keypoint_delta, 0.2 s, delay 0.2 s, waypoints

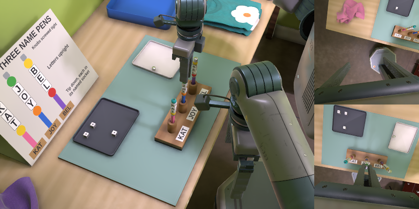R 85 900 861, 0 100 0, 37 0 93, 14. L 165 766 466, 0 100 0, 3 0 100, 128. Base. Camera 1098, 0 77 64, 100 0 0

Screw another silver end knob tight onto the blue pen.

R499500501483500526516500469 L500500500500500499500500499 B500500500
